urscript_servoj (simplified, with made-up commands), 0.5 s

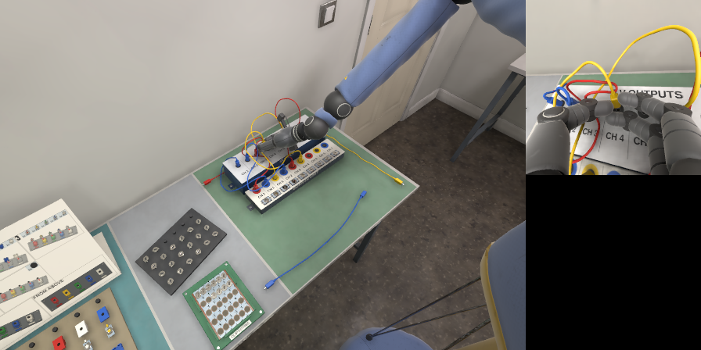R joints 73 82 -120 111 3 -42 -143, 675 -648 100, 70 -24 -67, -54 -80 -27, 0, tips 0 -11 160, 15 16 163, -15 -1 156. Torso joints 884. Base. Camera 494 119 921, 15 -60 -79, -98 -20 -4
servoj([1.2655, 1.4292, -2.0932, 1.9296, 0.0563, -0.7326, -2.4967])
rq_move(255)
set_thumb([0.000, -0.011, 0.160])
set_index([0.015, 0.016, 0.163])
set_middle([-0.015, -0.001, 0.156])
set_torso([0.884])
set_base([0.000, 0.000, 0.0000])

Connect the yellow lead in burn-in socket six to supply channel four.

servoj([1.2618, 1.4256, -2.0945, 1.9246, 0.0600, -0.7307, -2.4957])
set_thumb([0.000, 0.010, 0.144])
set_index([0.015, -0.010, 0.149])
set_middle([-0.015, -0.009, 0.151])
set_base([0.000, 0.000, -0.0004])
